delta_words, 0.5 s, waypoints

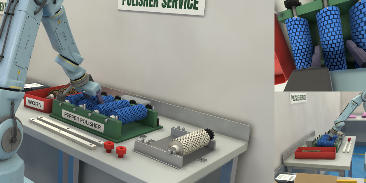R -157 336 1287, 35 83 43, 76 1 -65, 63. Camera 404, 2 22 98, 100 -7 0

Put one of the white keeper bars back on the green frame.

R left 8 up 62 near 42 tipaway 1 cw 26 tipleft 16
